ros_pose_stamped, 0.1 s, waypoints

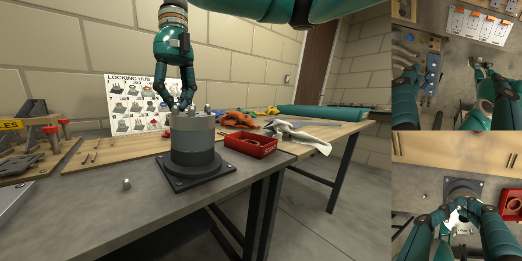R 443 -226 999, 0 0 -100, 0 -100 0, 0, tips 0 -9 146, 12 8 147, -12 8 146. L 339 403 1263, 0 0 -100, 0 -100 0, 126, tips 0 75 145, 12 -74 147, -12 -74 147. Base. Head -40 15. Camera 175 -60 1019, 74 -62 -26, -64 -77 0
right_pose: {position: {x: 0.4435, y: -0.2256, z: 0.9990}, orientation: {x: -1.000, y: 0.000, z: -0.001, w: 0.000}}
right_gripper: {position: 0.0003}
right_thumb: {thumb_x: 0.0000, thumb_y: -0.0095, thumb_z: 0.1456}
right_index: {index_x: 0.0115, index_y: 0.0079, index_z: 0.1465}
right_middle: {middle_x: -0.0115, middle_y: 0.0080, middle_z: 0.1462}
left_pose: {position: {x: 0.3387, y: 0.4030, z: 1.2629}, orientation: {x: 1.000, y: 0.000, z: 0.002, w: 0.000}}
left_gripper: {position: 0.1261}
left_thumb: {thumb_x: 0.0000, thumb_y: 0.0751, thumb_z: 0.1454}
left_index: {index_x: 0.0115, index_y: -0.0740, index_z: 0.1466}
left_middle: {middle_x: -0.0115, middle_y: -0.0740, middle_z: 0.1466}
base: {forward: 0.0000, left: 0.0000, turn_left: 0.000}
head: {pan: -0.698, tilt: 0.262}

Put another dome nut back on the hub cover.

right_pose: {position: {x: 0.4438, y: -0.2259, z: 1.0001}, orientation: {x: -1.000, y: -0.003, z: -0.001, w: 0.000}}
right_gripper: {position: 0.0000}
right_thumb: {thumb_x: 0.0000, thumb_y: -0.0085, thumb_z: 0.1451}
right_index: {index_x: 0.0115, index_y: 0.0075, index_z: 0.1461}
right_middle: {middle_x: -0.0115, middle_y: 0.0076, middle_z: 0.1458}
left_pose: {position: {x: 0.3385, y: 0.4030, z: 1.2638}, orientation: {x: 1.000, y: 0.000, z: 0.001, w: 0.000}}
base: {forward: 0.0000, left: -0.0001, turn_left: 0.000}
head: {pan: -0.691, tilt: 0.260}
